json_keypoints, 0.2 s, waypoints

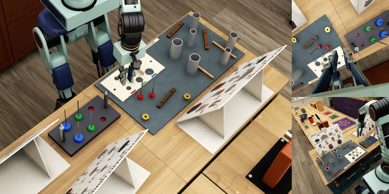R 506 -112 197, 0 -1 -100, -12 -99 1, 19. Base. Camera 1296 -801 1539, -41 42 -81, 62 78 9
{"arm": {"points": [505.9, -110.6, 317.0, 508.4, -92.7, 196.8, 503.8, -131.4, 197.3]}, "base": [0.0, 0.0, 0.000]}

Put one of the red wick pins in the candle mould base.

{"arm": {"points": [521.2, -60.5, 317.0, 523.8, -41.1, 197.1, 519.3, -79.8, 197.0]}, "base": [0.2, 0.4, 0.000]}
